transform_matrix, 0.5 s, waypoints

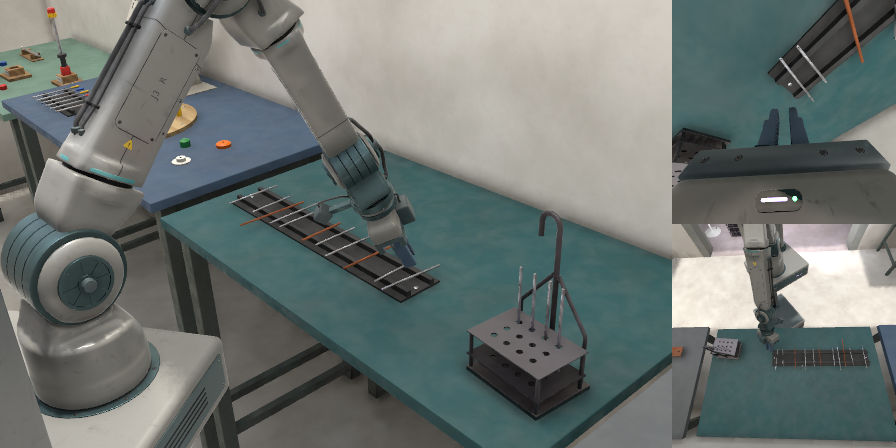R 493 -315 893, 33 -30 -90, 92 31 24, 13. Base. Camera -561 -548 1522, 84 28 -46, 28 -96 -7
matrix: -0.206 0.920 0.332 0.493 0.904 0.310 -0.296 -0.315 -0.375 0.239 -0.896 0.893; gripper: 0.013
base: 0.000 0.000 0.000

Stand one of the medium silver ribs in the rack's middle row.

matrix: -0.698 0.653 0.294 0.521 0.603 0.757 -0.252 -0.289 -0.388 0.001 -0.922 0.860
